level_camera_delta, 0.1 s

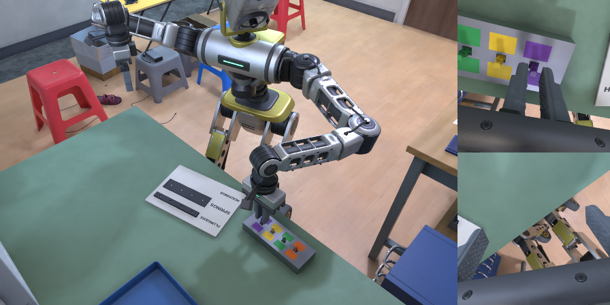R -329 622 1024, 0 100 0, -31 0 95, 110. L 87 818 621, 2 100 -2, -69 3 72, 14. Base. Camera 879, 0 68 73, 100 1 0

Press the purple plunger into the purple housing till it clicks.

L500495500502500502500 B500500500
